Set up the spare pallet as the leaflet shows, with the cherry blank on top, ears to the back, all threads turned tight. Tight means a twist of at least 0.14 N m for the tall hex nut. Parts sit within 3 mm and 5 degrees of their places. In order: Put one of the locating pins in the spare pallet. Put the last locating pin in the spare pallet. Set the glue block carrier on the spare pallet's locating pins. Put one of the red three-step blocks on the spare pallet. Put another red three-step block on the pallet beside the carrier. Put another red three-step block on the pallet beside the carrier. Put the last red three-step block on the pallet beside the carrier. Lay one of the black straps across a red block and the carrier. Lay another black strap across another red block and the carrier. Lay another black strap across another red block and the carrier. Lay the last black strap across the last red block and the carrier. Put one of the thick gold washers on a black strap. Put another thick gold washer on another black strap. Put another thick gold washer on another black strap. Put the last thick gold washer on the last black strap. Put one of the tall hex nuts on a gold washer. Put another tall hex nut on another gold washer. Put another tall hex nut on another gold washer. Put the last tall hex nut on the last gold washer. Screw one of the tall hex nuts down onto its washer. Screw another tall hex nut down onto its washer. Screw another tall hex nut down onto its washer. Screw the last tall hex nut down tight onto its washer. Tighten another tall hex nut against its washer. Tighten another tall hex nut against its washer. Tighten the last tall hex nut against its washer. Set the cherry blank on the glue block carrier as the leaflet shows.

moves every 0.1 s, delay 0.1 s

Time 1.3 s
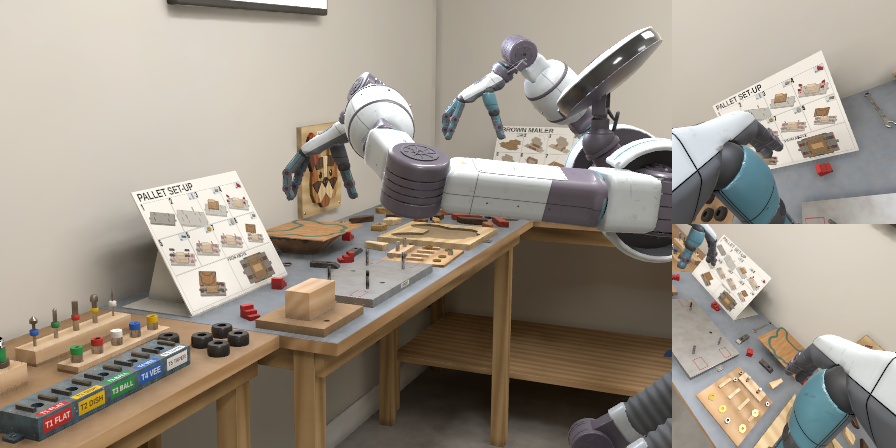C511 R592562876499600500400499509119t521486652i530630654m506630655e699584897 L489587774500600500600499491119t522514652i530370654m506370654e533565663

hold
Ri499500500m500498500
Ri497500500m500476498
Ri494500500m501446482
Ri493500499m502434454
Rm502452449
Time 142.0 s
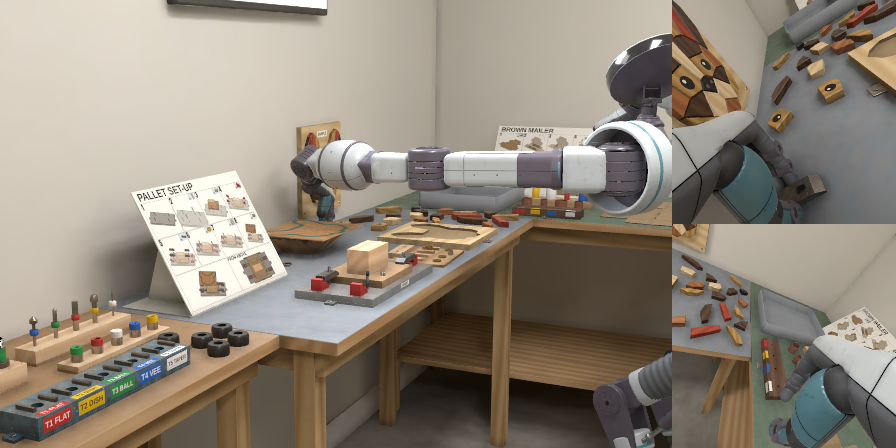C511 R715591983500600500443500582014t522534653i523582655m508555593e842568955 L487642949500600500479500402019t523476653i534437654m509436655e559583849

L500499499
L500494499t499483497i498507497m498509496
L500485499t499484497i499506497
L500474497t499486498i499505498m499508496
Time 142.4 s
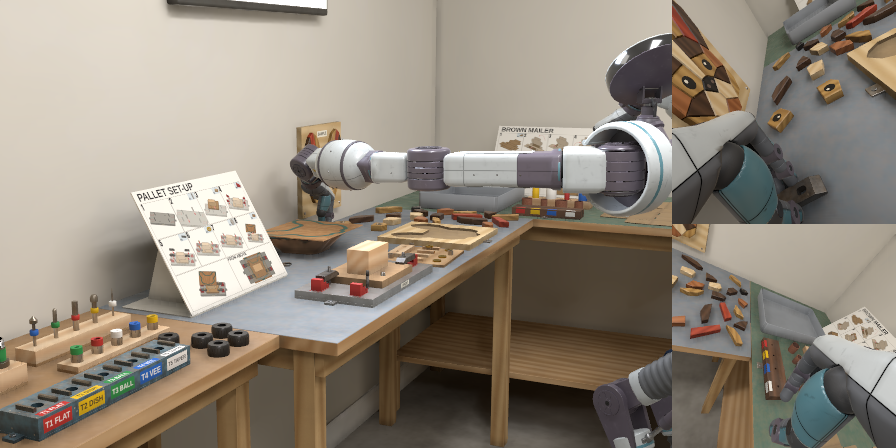C511 R715591984500600500443500582014t522534653i523582655m508555593e842568955 L487642948500600500479500402019t523477654i533438655m510437655e558583848

L502461490500499500500t499487498
L503453480500497500500t499486498e489475466
L504451470500496500500e489473451
L505457461500494500500t499487498m498508496e489478442
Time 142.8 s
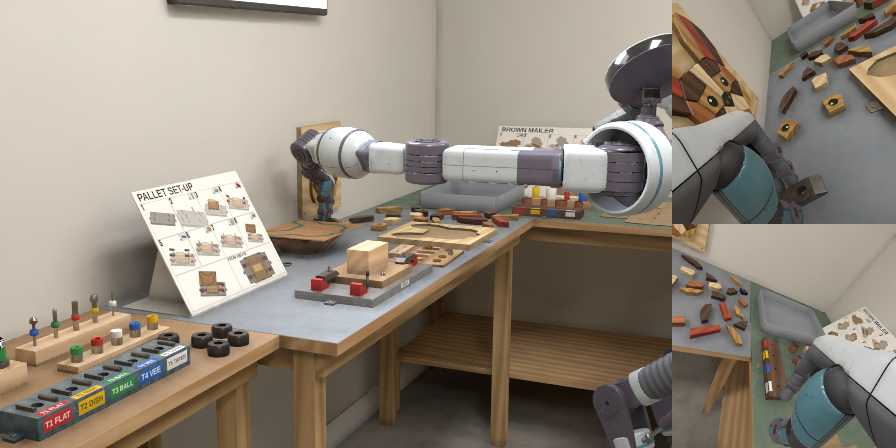C511 R715591984500600500443500582014t522534653i523582655m508555593e842568955 L487628945500600500481500402019t523477654i534438655m510437655e556576840

L506464455500492499500e492483436
Re499502501 L506469452501491499500t499488498e495488434
L506473450501490499500e499491434
L507478447500489499500t499487498e503495436
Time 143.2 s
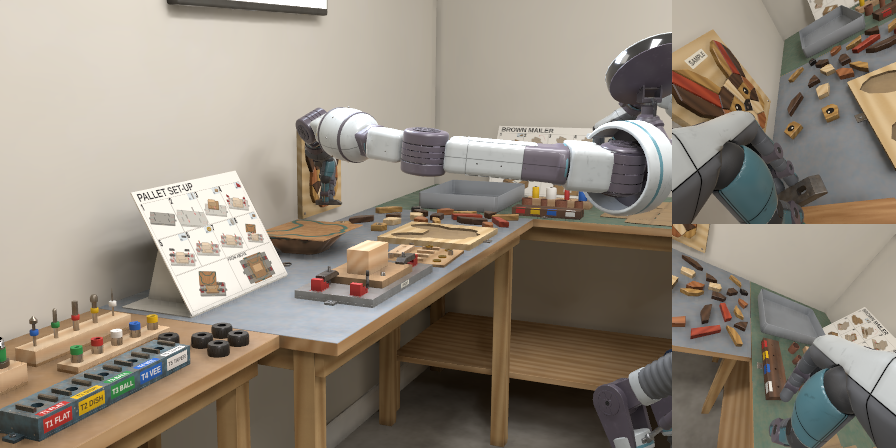C511 R715591984500600500443500582014t522534653i523582655m508555593e842568955 L490612927499600500491500400019t523477654i534438655m509437655e553568814

L507478447500488499500e506495438
L508483445499487499500t499485498m499509495
L508485445500487499500
L507487445500488500500t499486498
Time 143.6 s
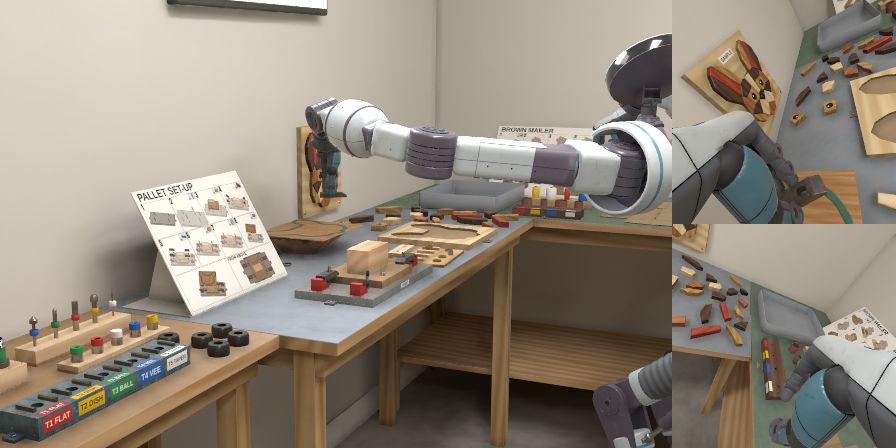C511 R715591983500600500443500582014t522534653i523582655m508555593e842568955 L493604905500600500509500400019t523478654i534438655m510438655e554566788

L507488444500488500500
L507490444499488499500
L508491444499488499500
L508492444500488499500
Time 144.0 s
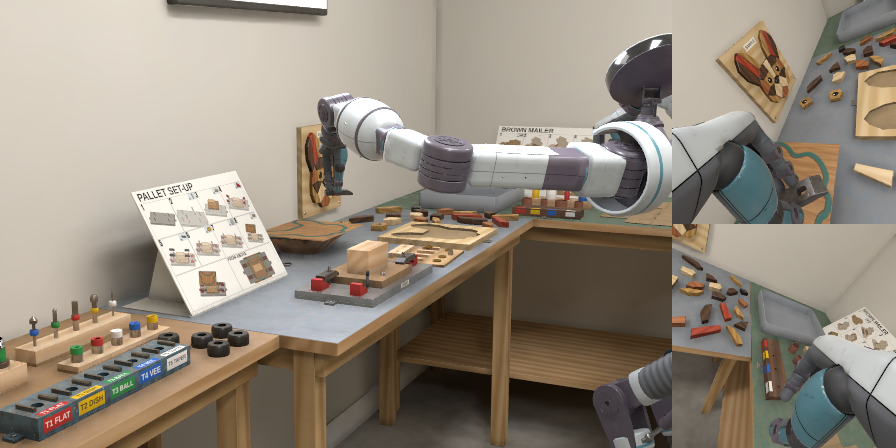C511 R715591983500600500443500582014t522534653i523582655m508555593e842568955 L496600882499600500527500404019t523478654i534438655m510438655e561571765

L508494443500487499500
L507495443500487499500
L507496444499488500500t499487498
L507498444499488500500e525517463
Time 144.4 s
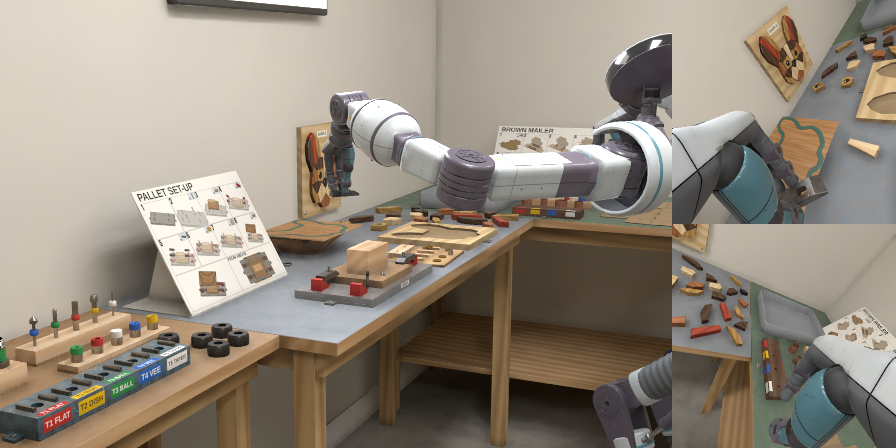C511 R715591983500600500443500582014t522534653i523582655m508555593e842568955 L499597858500600501544501410019t523478654i534438655m510438655e570577746

L508499444499488499500
L508500443499487499500
L508500443500487500500
L508503443500488500500e531516469
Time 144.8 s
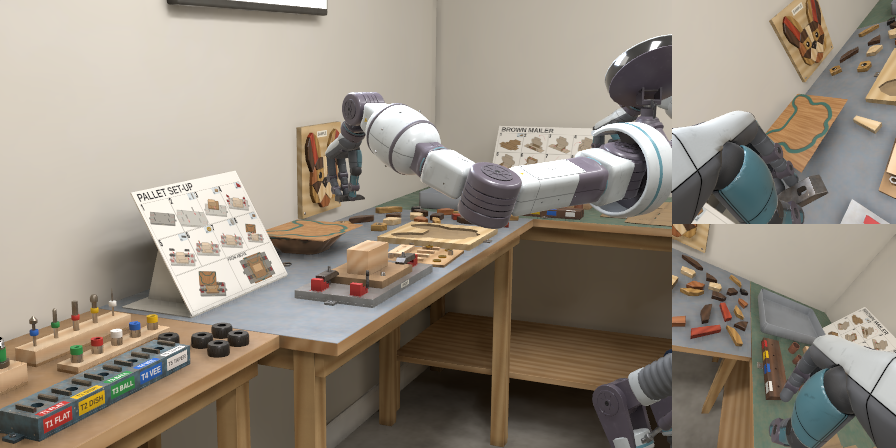C511 R715591983500600500443500582014t522534653i523582655m508555593e842569955 L503597835500600500559500419019t524478654i534439655m510438655e581584731

L508504444500488499500e530518473
L507505445499488499500e531517474
L507507444499487499500e532514475
L508510444499487499500e533513476
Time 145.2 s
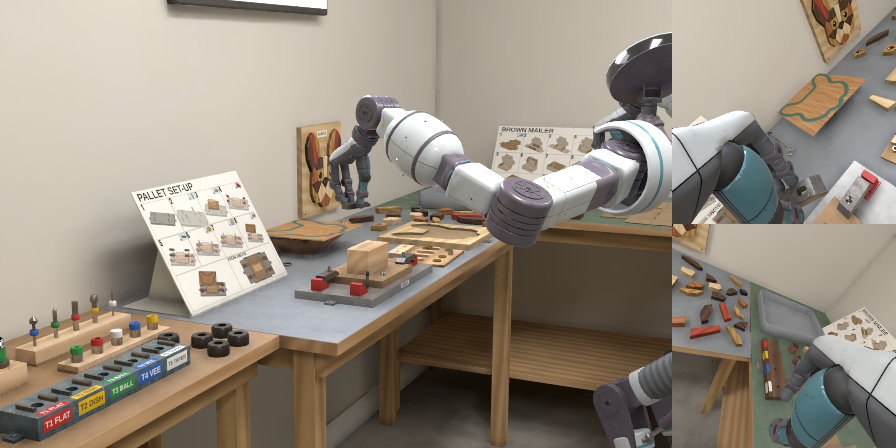C511 R715591984500600500443500582014t522534653i523582655m508555593e842568955 L506598812499600501573501431019t524478654i534439655m510438655e595591718

L508509445500488500500e535514477
L508511445500489500500e535513479
L508516445499490500500e535513481
L507519447499491499500e534513483
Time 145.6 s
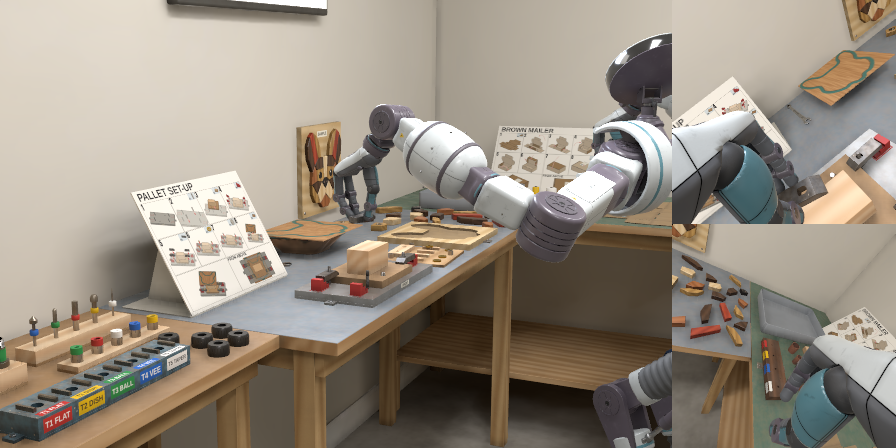C511 R715591984500600500443500582014t522534653i523582655m508555593e842568955 L509602792500600501582501443019t524478654i534439655m510438655e609597708

L507524450499493500500e534513485
L506529454499495500500e535514486
L505534464500496500500e530515490
L504535475e524513493
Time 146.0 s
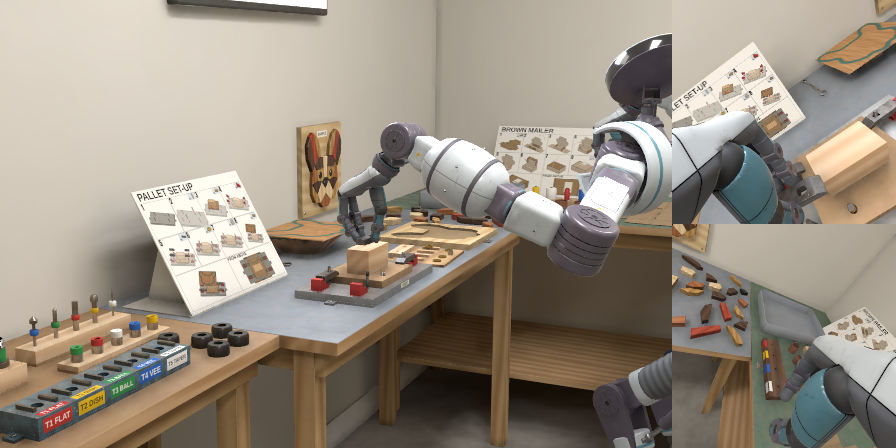C511 R715591983500600500443500582014t522534653i523582655m508555593e842568955 L512613768500600500589500454019t524478654i533439655m510438655e624602702

L502528487e515508496
L500518495e506505499
L500508500
L500502500
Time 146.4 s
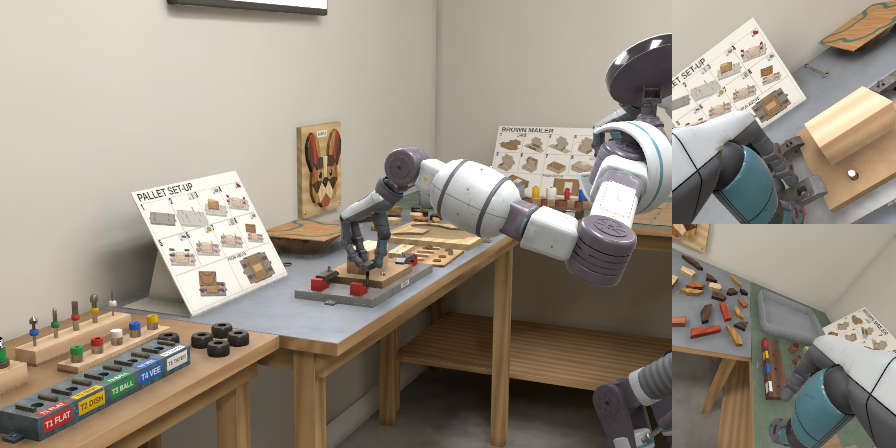C511 R715591983500600500443500582014t522534653i523582655m508555593e842568955 L513625761500600500590500456019t524478654i533439655m510438655e631607700

hold
hold
hold
L498500501501499499500
L495500502
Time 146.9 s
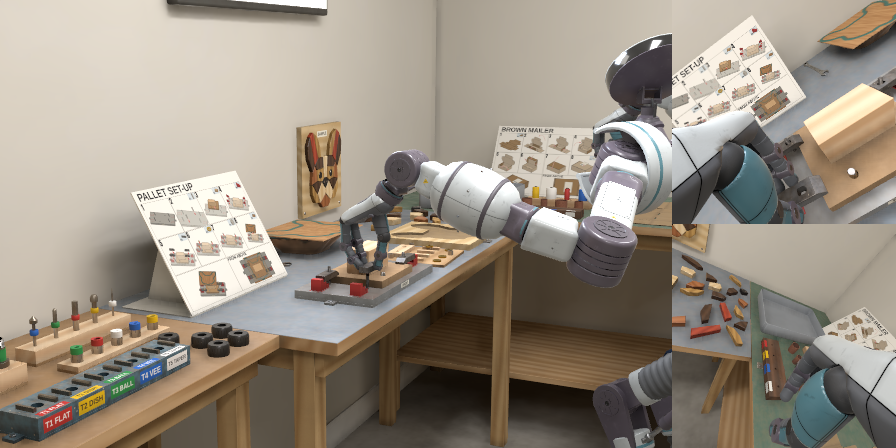C511 R715591983500600500443500582014t522534653i523582655m508555593e842568955 L513626761500600500590500456019t524478654i533439655m510438655e631607700

L494500502502499499500
L494500502502499499500
L495500501502499499500
L497500501
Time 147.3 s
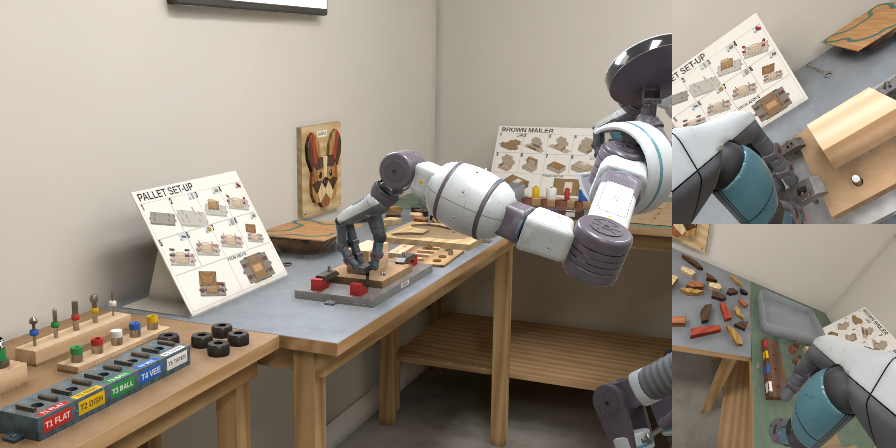C511 R715591983500600500443500582014t522534653i523582655m508555593e842568955 L511626762501600503591500458019t524478654i533439655m510438655e629607700

L499501501
L500502501
L500504500
L500505500
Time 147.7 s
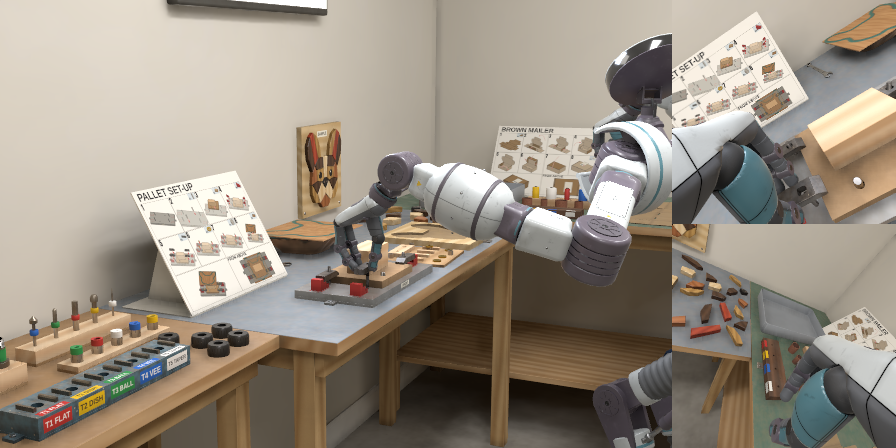C511 R715591983500600500443500582014t522534653i523582655m508555593e842568955 L510627762502600504591500458019t524478654i533439655m510438655e629607701

L500505500
L500504500
L500504500
L500505500
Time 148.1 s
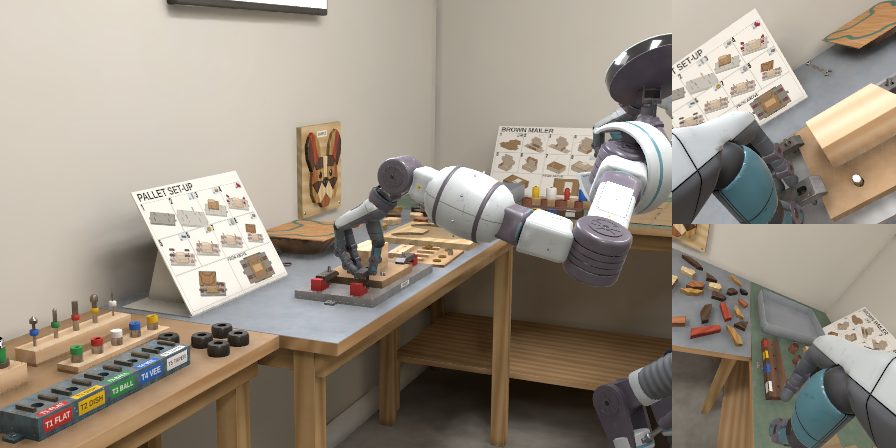C511 R715591983500600500443500582014t522534653i523582655m508555593e842568955 L510629762502600504591500458019t524478654i533439655m510438655e629607701

L500505500e501505501
L500505499
L500505500
L500505500
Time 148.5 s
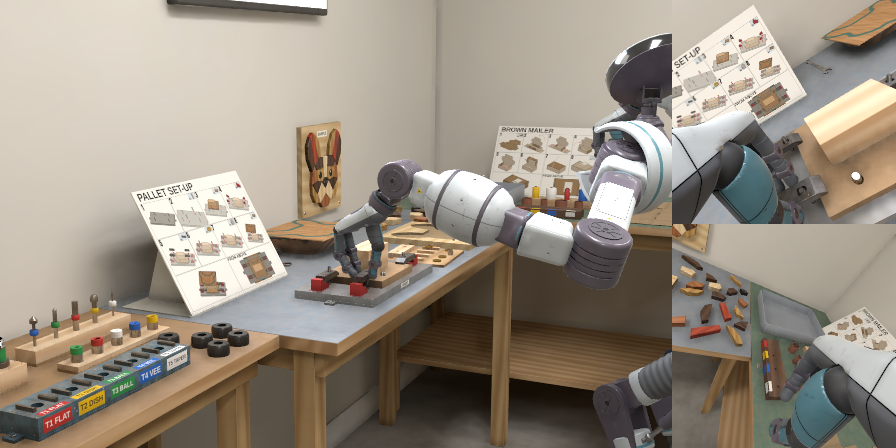C511 R715591983500600500443500582014t522534653i523582655m508555593e842568955 L510631762502600504591500458019t524478654i533439655m510438655e630608701

L500504500
L500504500
L501504500
hold
